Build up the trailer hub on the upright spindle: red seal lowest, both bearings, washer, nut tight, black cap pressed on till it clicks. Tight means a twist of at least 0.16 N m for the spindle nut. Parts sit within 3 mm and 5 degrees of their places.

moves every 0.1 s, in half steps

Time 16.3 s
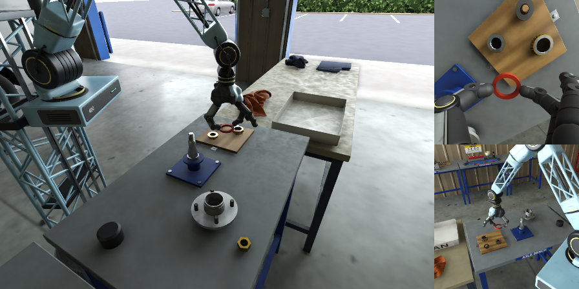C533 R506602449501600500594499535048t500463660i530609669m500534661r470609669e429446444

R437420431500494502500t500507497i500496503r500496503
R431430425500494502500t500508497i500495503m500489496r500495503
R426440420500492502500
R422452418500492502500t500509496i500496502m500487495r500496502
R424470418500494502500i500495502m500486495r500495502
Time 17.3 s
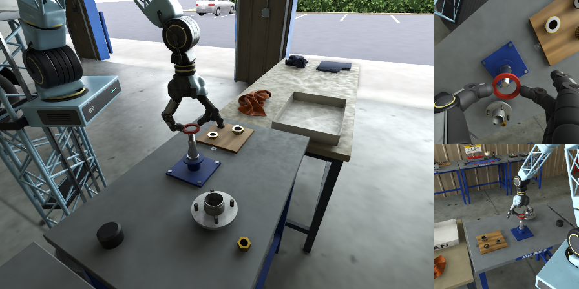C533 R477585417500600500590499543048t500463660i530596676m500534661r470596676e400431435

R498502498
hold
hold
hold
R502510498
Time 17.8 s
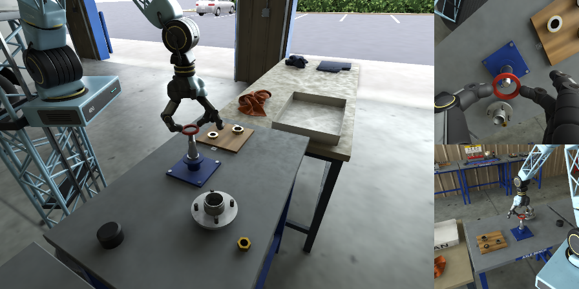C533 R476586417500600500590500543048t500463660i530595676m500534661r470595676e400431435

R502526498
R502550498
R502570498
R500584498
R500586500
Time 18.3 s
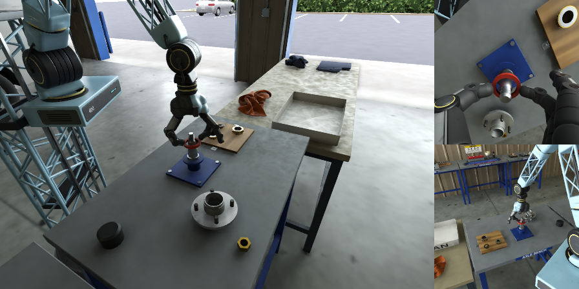C533 R477601416500600500590500543048t500463660i530595676m500534661r470595676e409436431

R500572500
R500554502
R498538500
R498530500
R500524500
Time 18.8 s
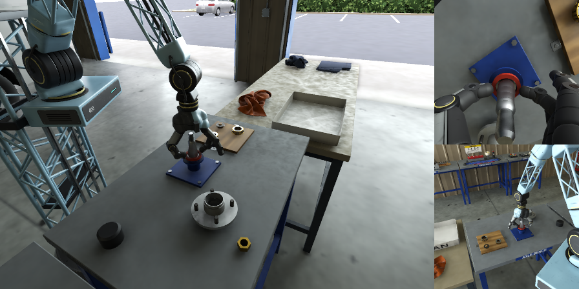C533 R477612417500600500590500543048t500462660i530595676m500534660r470595676e419443427

R500526500
R500530500t500511496m500486496
R500528500t500510498m500484495
R500528500
hold
R500518500
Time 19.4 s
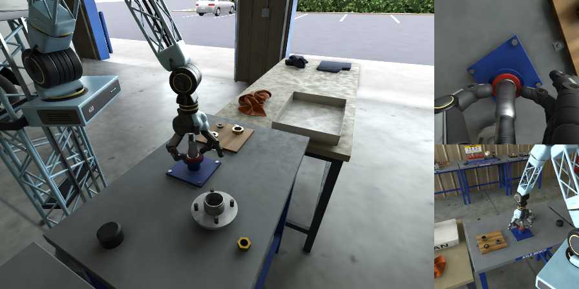C533 R477614417500600499590500543050t500462657i530595676m500535658r470595676e421444427

R500510500
R500502500
R500496500
Rt500508499i500501500m500488497r500501500
Rt500505499i500505498m500493498r500505498
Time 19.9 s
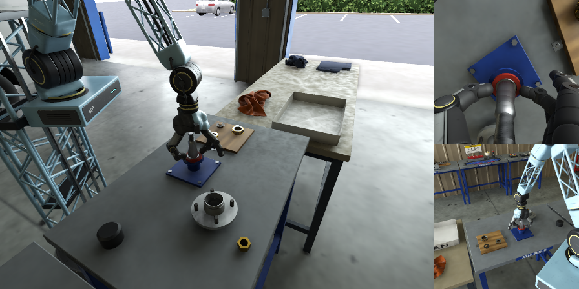C533 R477613417500600500590500543049t500462660i530595676m500534660r470595676e420444427

R500500500i500508496r500508496
Ri500509495r500509495
Rt500504499i500509495m500495498r500509495
Rt500502499i500502499m500497499r500502499
R500498500t500500499i500495503m500499500r500495503
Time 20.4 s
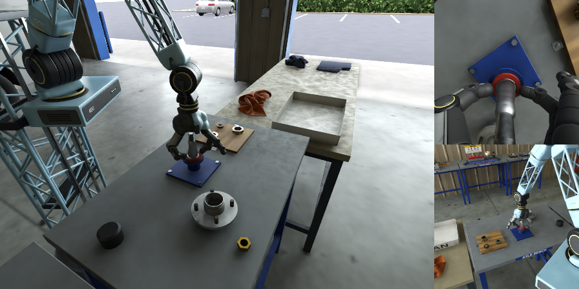C533 R477613417500600500590500543049t500462660i530606671m500534660r470606671e420443427

Rt500499501m500501501
R500498500m500501502
R500492500t500499502i500499500m500502503r500499500
R500482500t500497505i500512493m500504506r500512493
R498460500i500516490r500516490
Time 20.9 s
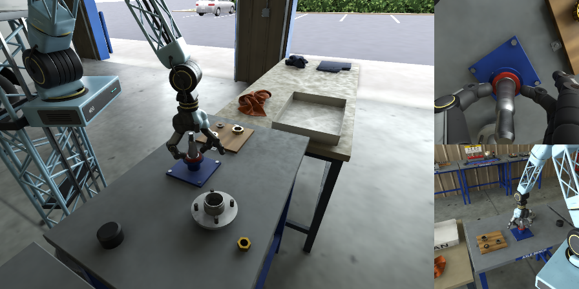C533 R477612417500600500590500543053t500461662i530602673m500537664r470602673e419442428

R498436500i500518488m500502503r500518488
R500412500t500501499i500514490m500500499r500514489
R502396502i500510492m500500499r500510492
R507398509t500501498
R514414522500498500500t500500499i500503497r500503497
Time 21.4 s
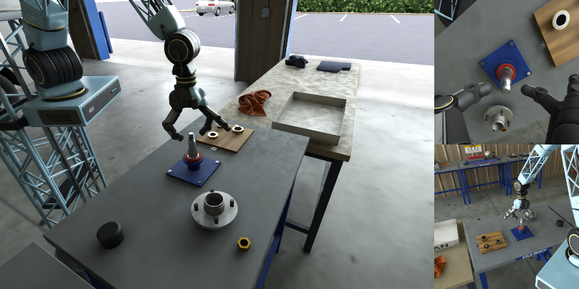C533 R477590417501600500590500543055t500460664i530623659m500538666r470623658e404433434

R532442543502496502500
R549468567502494502500r500501499
R560494583500494502500
R565514589500492500500
R565528591500492500500
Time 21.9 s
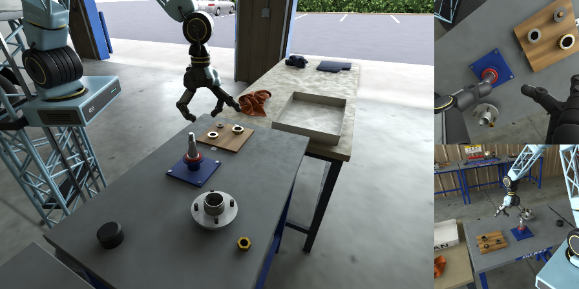C533 R489583433500600500588500547056t500459663i530624657m500539666r470625657e406433440

R565538589500492498500
R563544589500492498500e569536513
R562548587500490498500e571540513
R560552583502490500500e572544519
R560556583502490498500e572548527
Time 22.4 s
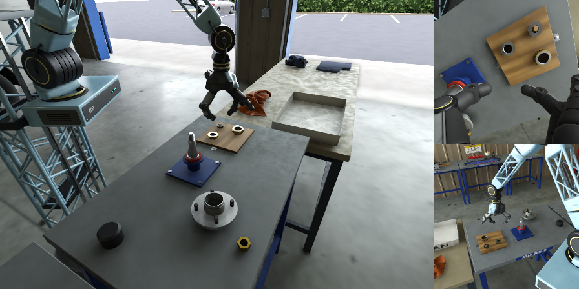C533 R504594455499600500584501554056t500459663i530624657m500539666r470625657e424442444

R558558582500492498500e571550531
R556560580500492498500
R555558574500494498500
R548556565500496498500
R537544550500496498500
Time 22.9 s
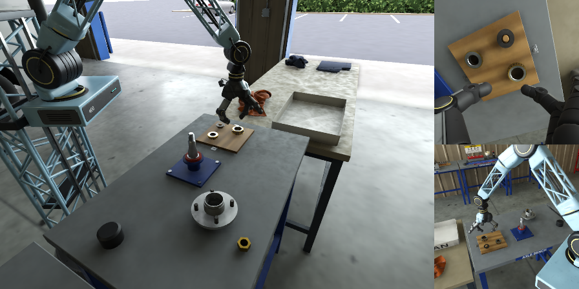C533 R517608473499600500581501558056t500459663i530624657m500539666r470625657e442455453

R525532535
R514518518
hold
R500500502
hold
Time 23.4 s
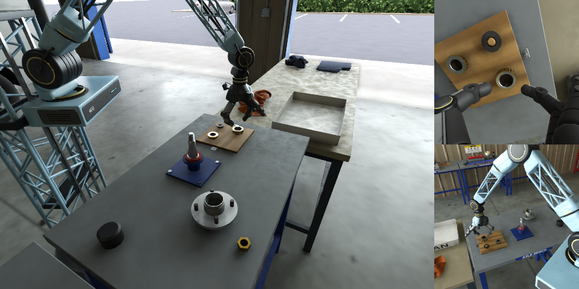C533 R522614479500600500580500559056t500459663i530624657m500539666r470625657e446460455

hold
hold
R500510498
R500520498
R500540498
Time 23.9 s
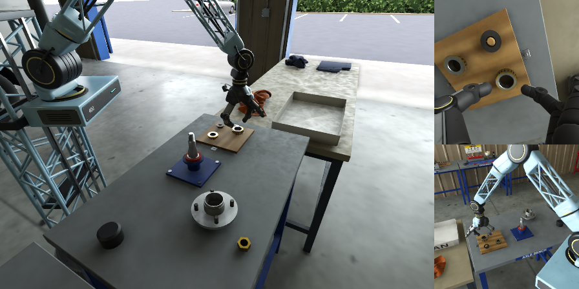C533 R522616479500600500580500559056t500459663i530624657m500539666r470625657e447461455

R500548498
R498546498
R500530500t500502497m500498497
R500516500t500505494m500495494
Rt500505495
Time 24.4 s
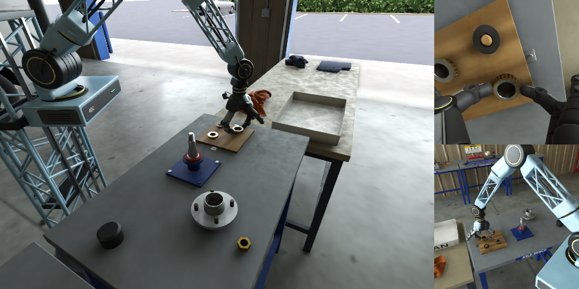C533 R522624479500600500580500559050t500462660i530624657m500535662r470625657e451466456

R500504500m500495497
Rt500501503m500497500
Rt500504503i500495504m500489498r500494505
Rt500510501i500493506m500482494r500493506
Rt500512498i500492506m500481493r500493506
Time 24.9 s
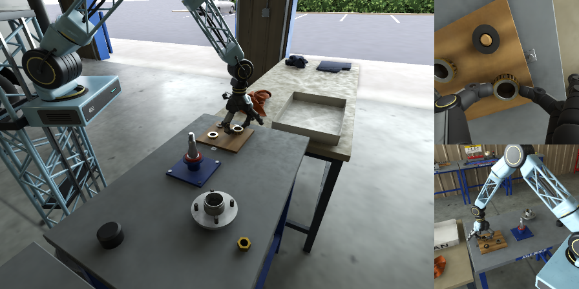C533 R522625479500600500580500559046t500463661i530620661m500532661r470620661e451466456

Rt500513496i500492506m500479490r500492506
Rt500514491i500492506r500492506
R500496500i500492505r500492506
R500484500t500513492i500492505m500479491r500492505
R496464496i500492505r500492505
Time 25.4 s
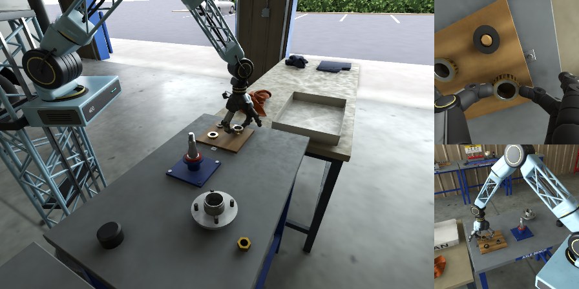C533 R522624479500600500580500559045t500464659i530609668m500533661r470610668e451465456

R489440487i500492505r500492505
R479422470500498500500i500492504r500492505
R467412450500496500500i500492504r500492504
R454414437500494500500i500493504r500495502
R447420428500494502500
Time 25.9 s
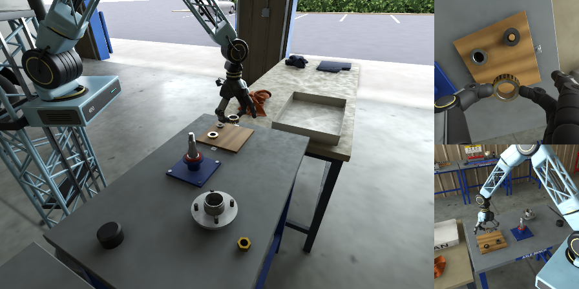C533 R515606470501600500579499561046t500464659i530598674m500533661r470598675e438452450

R442428422500494502500i500497502r500497501
R440434417500494502500
R436440415500494502500
R436446413500494502500
R435454411500492502500
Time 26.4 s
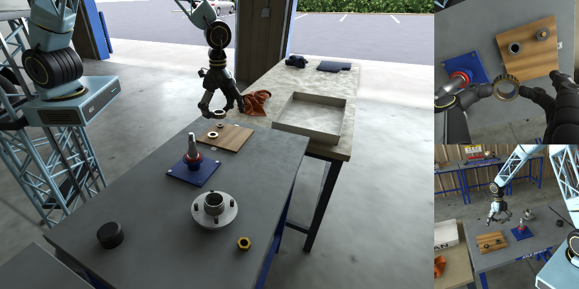C533 R499588448501600500575499566046t500464659i530595676m500533661r470595676e418439441

R433460407500492502500
R431468407500492502500
R431478405500494502500
R433490409500496502500
R438502415500496502500
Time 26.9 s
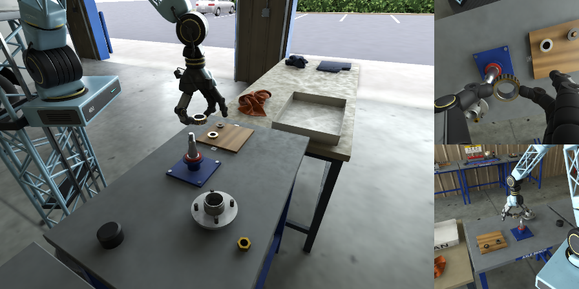C533 R482583425500600500571500570046t500464659i530595676m500533661r470595676e402431435

R452510435
R468512457
R482510476
hold
hold
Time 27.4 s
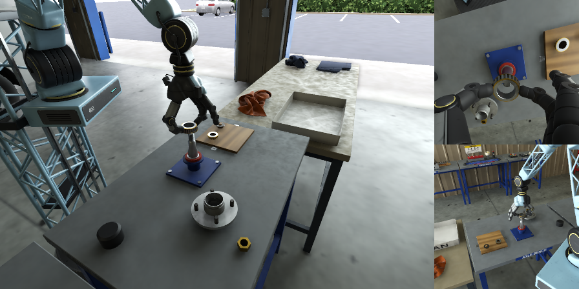C533 R476585417500600500570500571046t500464659i530595676m500533661r470595676e398431432

hold
hold
hold
R504508500
R506520501
R506540501
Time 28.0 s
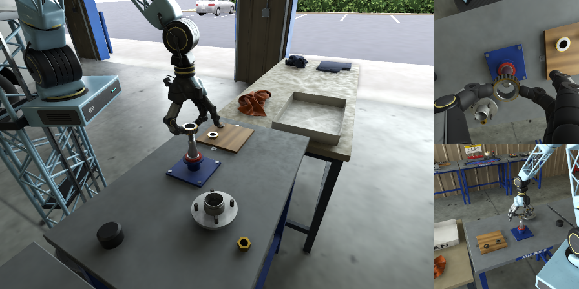C533 R477587417500600500570500571046t500464659i530595676m500533661r470595676e400432431

R504556500
R502570502
R500572500
R500564500
R500550500
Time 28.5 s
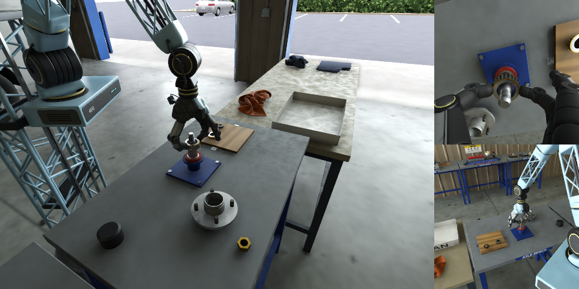C533 R477603417499600500570500571046t500464659i530595676m500533661r470595676e411439426

R500540500
R500532500
R500526502
R500520502
hold
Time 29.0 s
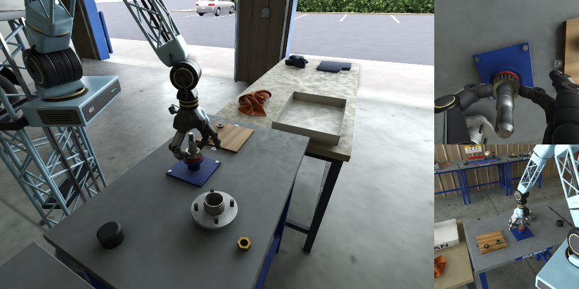C533 R477611417500600500570500571046t500463659i530595676m500532660r470595676e417443424

hold
Rm500481492
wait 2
Rt500507497m500490497
Rt500499500m500499500
R502498500t500499501m500501500
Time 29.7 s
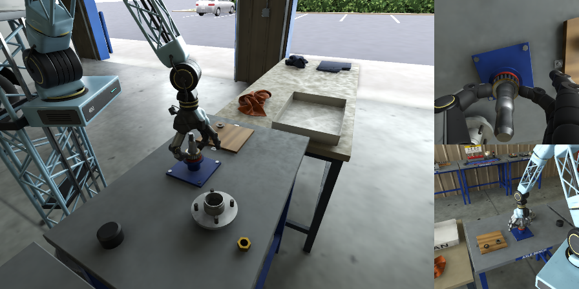C533 R477611417500600500570500571047t500462659i530595676m500532660r470595676e417443424

R500494500t500499502
R500484500t500500503m500501500
R500470500t500502500m500499500
R500442500t500498505m500503501
R500418498t500494509i500510495m500508510r500510495
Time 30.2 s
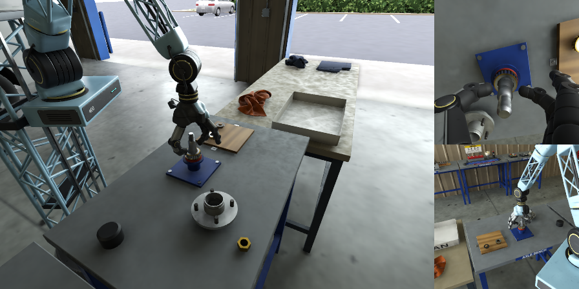C533 R477603417500600500570500571050t500460663i530595676m500534661r470595676e413440426

R503400490t500492511i500517491m500509511r500519489
R507398475500498500500t500495507i500517490m500507510r500520488
R519418448500496500500t500499502i500516490r500518488
R526446422502494500500t500498501i500512491r500512492e479500470
R534482401502494502500t500500499i500511491r500508493e507522446
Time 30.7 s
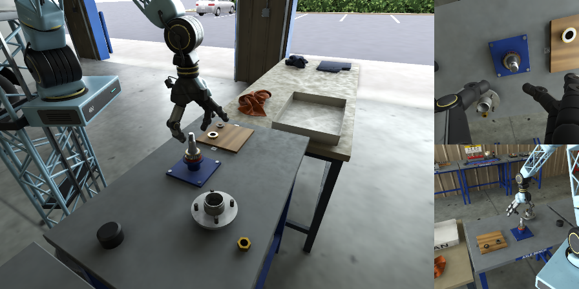C533 R481583405500600500568499573067t500453673i530619662m500543673r470622660e400433427

R537508389500494502500t500503497i500507494r500504496e525534434
R538530387500492500500t500503497i500505496r500503497e537544431
R537542389500492500500t500502498e541548430
R537552393498494500500r500505496e544556428
R537554397498494498500r500505496e541558430
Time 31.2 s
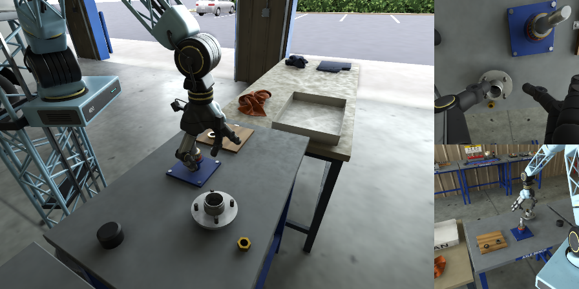C533 R490592378499600501564500577064t500455670i530625657m500543673r470623659e409444410

R533554409498494498500
R526550418r500501499
R520540442r500501499
R514526463
R506512484
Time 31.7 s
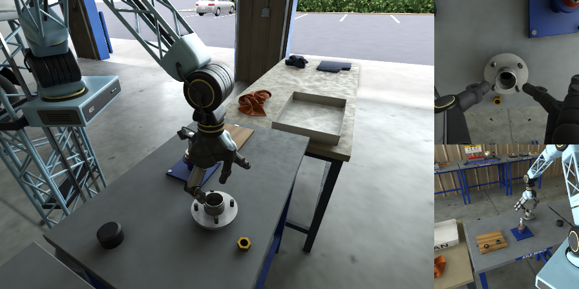C533 R496602362500600501562500579064t500455670i530625657m500543673r470623658e416456397

hold
hold
hold
R502506500
R504516500
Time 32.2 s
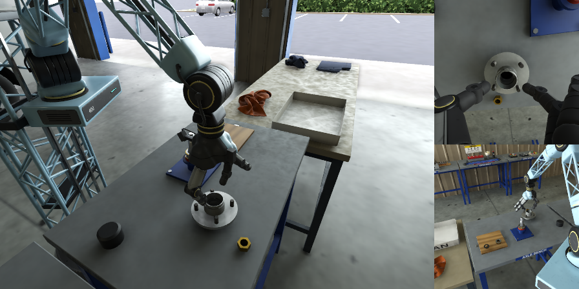C533 R496603362500600500562500579064t500455670i530625657m500543673r470623658e416456397

R504534500
R504546502
R502552502
R500550500
R498538500
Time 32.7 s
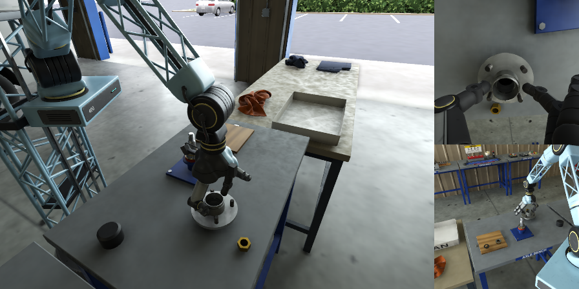C533 R497614362500600500562500579064t500455670i530625657m500543673r470623658e421462394

R500526500t500502497m500498497
R500512500t500506491m500495492
R500506500t500509488m500492488
Rt500506495m500490490
Rt500503504i500499501m500495502r500501499
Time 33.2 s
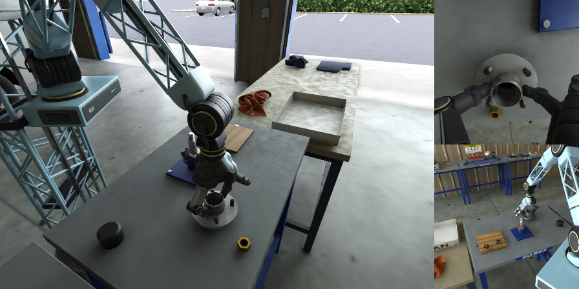C533 R497617362500600500562500579055t500460662i530625657m500538663r470623658e422464393

R500498500t500511503i500496503m500481500r500498502
Rt500521498i500492506m500469493r500494505
Rt500524494i500493506m500465487r500491507
Rt500524491i500492506m500466483r500491507
Rt500524488i500492506r500493505
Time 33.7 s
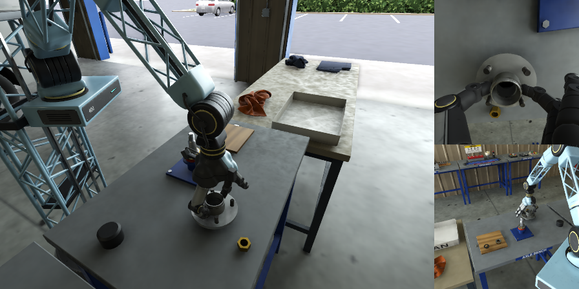C533 R497617362500600500562500579052t500461667i530616664m500536666r470611668e422464394

R500498500i500492506r500497502
R500488500t500524489i500492505
R497466506i500492505m500467485r500501499
R495440514i500492505
R489418529500502500500i500492504
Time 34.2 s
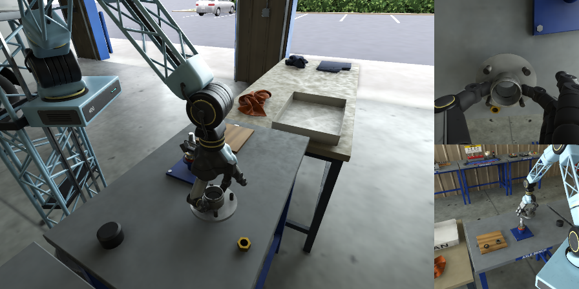C533 R496610364500600500562500578052t500461666i530604672m500536666r470604673e420460395

R483404547500506500500
R478400562500508500500
R474402574500510500500i500495502
R472412578502510502500
R472418580502512502500
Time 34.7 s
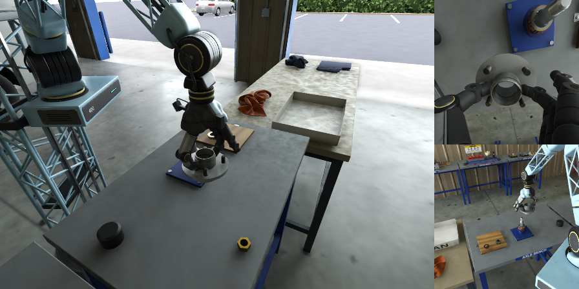C533 R490588380500600500568500574052t500460666i530596676m500536666r470603673e409444410

R469424583502512502500
R467428589500510500500
R464438595500510500500
R464446599502510500500
R466462597502510502500
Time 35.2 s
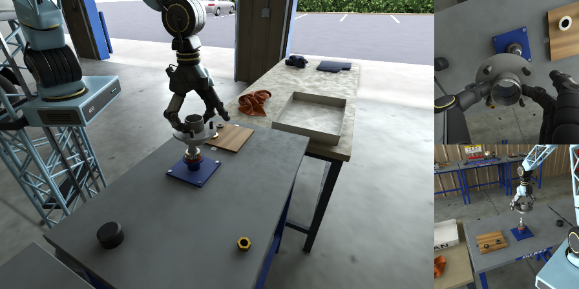C533 R482573403501600500575499567052t500461666i530595676m500536666r470603673e396431428

R469480589
R475498572
R483506549502502500500
R490506523
R497502508
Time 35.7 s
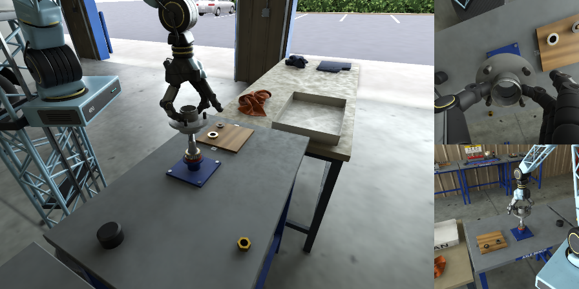C533 R477573416501600500576500565052t500460666i530595676m500536666r470603673e391427436

hold
hold
hold
R500506500
R502520500
R502544500
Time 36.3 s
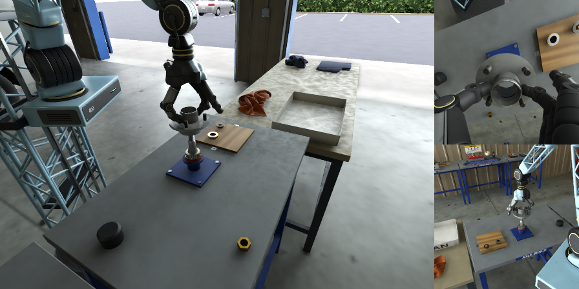C533 R477574416500600500576499565052t500460666i530595676m500536666r470603673e393428435

R502562498
R500576500
R500578500
R500568502
R500554500
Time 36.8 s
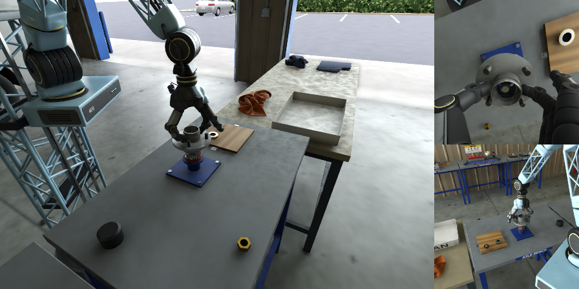C533 R477592416500600501576500565052t500461666i530595676m500536666r470603673e405435429

R500538500
R500530502
R500522502
R498518500
hold
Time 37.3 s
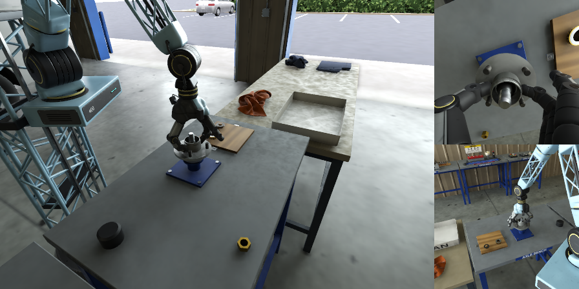C533 R477602416500600500576500565052t500461666i530595676m500535666r470603673e411438426

Rt500524489m500468486
hold
hold
R500504500t500513496m500482495r500502499
R500502500t500500501m500499500r500501500
R500500500t500499501m500500501
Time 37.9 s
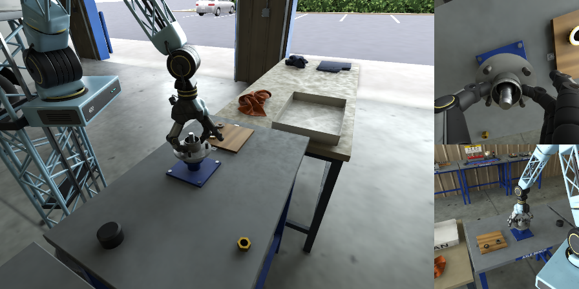C533 R477602416501600501576499565054t500459666i530595676m500537666r470603673e411438426

R500498500t500500502m500500502
R500490500t500500502m500500503r500499501e492496499
R500476502t500499503i500502499m500500504r500500501e482490502
R500450500t500498506i500504498m500503508r500502499e465480510
R500426502t500504502i500529482m500496500r500519486e452470521
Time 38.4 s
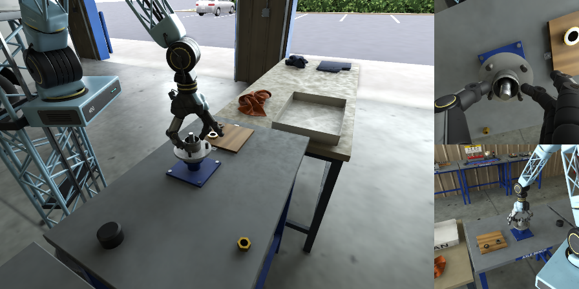C533 R477598416501600500576499565059t500457670i530596675m500539671r470604673e407436427

R501414508t500516491i500523486m500480492r500518487e447466529
R506418521500502502500t500526484i500510494m500465482r500511492e452470533
R515442546500506502500t500498495i500509492m500507500r500509492
R521468567500510502500t500493495m500516499
R527500587500512500500t500488499m500519499
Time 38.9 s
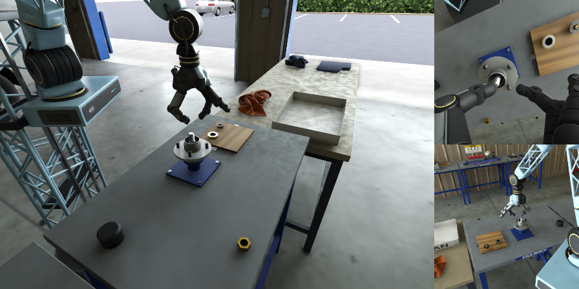C533 R480581426500600500579500561042t500467661i530622659m500533666r470621660e398430435

R532524598500514500500t500495497i500504497
R532544602500516500500t500502501i500499501m500492497r500502498
R532554598500516500500t500511497i500495505m500481493r500498501
R529562591502516500500t500499499i500500501m500502499r500505496
R527566587502516498500r500505496
